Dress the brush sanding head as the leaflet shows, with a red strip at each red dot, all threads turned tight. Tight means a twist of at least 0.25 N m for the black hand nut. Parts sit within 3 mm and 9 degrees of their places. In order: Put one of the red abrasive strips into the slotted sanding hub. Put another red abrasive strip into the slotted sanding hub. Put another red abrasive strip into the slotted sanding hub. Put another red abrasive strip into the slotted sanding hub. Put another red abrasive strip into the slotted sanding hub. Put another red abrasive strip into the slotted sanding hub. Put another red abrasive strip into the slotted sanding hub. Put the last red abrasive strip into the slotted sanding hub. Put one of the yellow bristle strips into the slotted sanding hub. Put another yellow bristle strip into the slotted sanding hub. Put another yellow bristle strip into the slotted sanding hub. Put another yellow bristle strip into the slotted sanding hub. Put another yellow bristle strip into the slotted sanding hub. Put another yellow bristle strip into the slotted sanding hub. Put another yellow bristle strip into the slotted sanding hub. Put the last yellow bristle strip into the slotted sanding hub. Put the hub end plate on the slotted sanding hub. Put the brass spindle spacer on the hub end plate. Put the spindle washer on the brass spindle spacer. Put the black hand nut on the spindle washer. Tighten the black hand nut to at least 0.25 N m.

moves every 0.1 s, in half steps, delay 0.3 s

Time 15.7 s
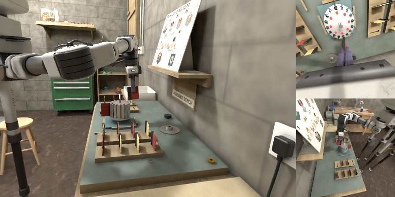C514 R482547469507599515477487597002e450509376

hold
R499506502
R497514503
R497516503499498502500
R498512499
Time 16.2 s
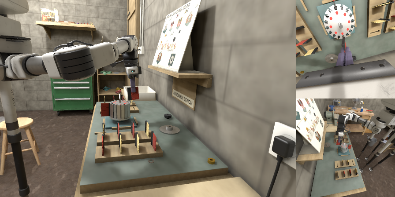C514 R482548469507599515478487597002e450509376

R496506492
R494506485498500499500
R498510493488500504500
R503514505480500508500
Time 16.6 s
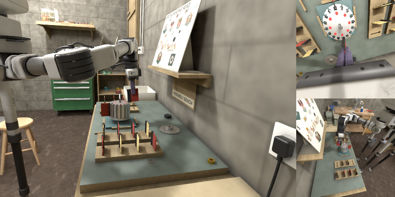C514 R481550469506599515477487596002e450511376

R502514507482500509500
hold
hold
hold
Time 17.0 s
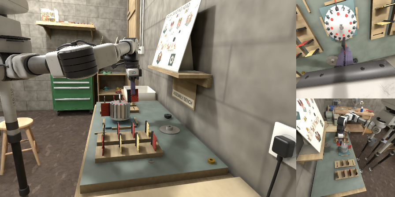C514 R482551469503600506477494597002e452508380

R501508503492500504500
R502520507487500508500
R502534507
R501544503495500503500
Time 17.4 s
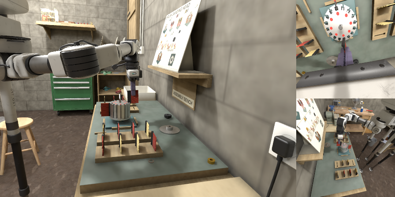C514 R482552470502600505478495597002e452508381

R500550500
R500550500
R500542500
R500532500
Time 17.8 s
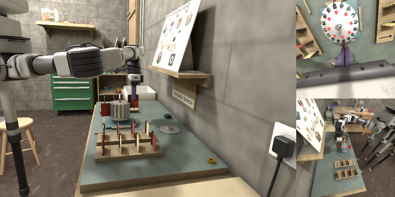C514 R482560470499600500478500597002e454511385

R500520500
R500512500500500500515
hold
hold
